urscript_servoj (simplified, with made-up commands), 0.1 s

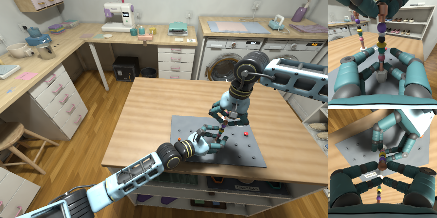R joints 107 45 -108 100 -79 83 162, 486 -189 150, 0 0 -100, 33 94 0, 14, tips 19 -15 109, 19 15 109, -19 7 108, -19 -8 108. L joints 19 9 -56 94 38 -14 73, 466 -180 82, 50 -86 -11, -87 -50 0, 32, tips 19 24 131, 19 -24 131, -19 -13 129, -19 9 128. Torso joints 721. Base. Camera 134 6 562, 69 6 -72, 9 -100 0
right: servoj([1.8718, 0.7815, -1.8782, 1.7384, -1.3748, 1.4477, 2.8224])
right: rq_move(223)
right: set_thumb([0.019, -0.015, 0.109])
right: set_index([0.019, 0.015, 0.109])
right: set_middle([-0.019, 0.007, 0.108])
right: set_ring([-0.019, -0.008, 0.108])
left: servoj([0.3344, 0.1632, -0.9701, 1.6398, 0.6667, -0.2382, 1.2695])
left: rq_move(182)
left: set_thumb([0.019, 0.024, 0.131])
left: set_index([0.019, -0.024, 0.131])
left: set_middle([-0.019, -0.013, 0.129])
left: set_ring([-0.019, 0.009, 0.128])
set_torso([0.721])
set_base([0.000, 0.000, 0.0000])

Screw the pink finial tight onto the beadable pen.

right: servoj([1.8595, 0.7706, -1.8617, 1.7328, -1.3799, 1.4552, 2.6069])
right: rq_move(196)
right: set_thumb([0.019, -0.021, 0.109])
right: set_index([0.019, 0.021, 0.109])
right: set_middle([-0.019, 0.018, 0.108])
right: set_ring([-0.019, -0.018, 0.108])
left: servoj([0.3333, 0.1634, -0.9696, 1.6417, 0.6662, -0.2396, 1.2700])
left: rq_move(183)
left: set_middle([-0.019, 0.002, 0.122])
left: set_ring([-0.019, -0.004, 0.121])
set_base([0.000, 0.000, 0.0001])
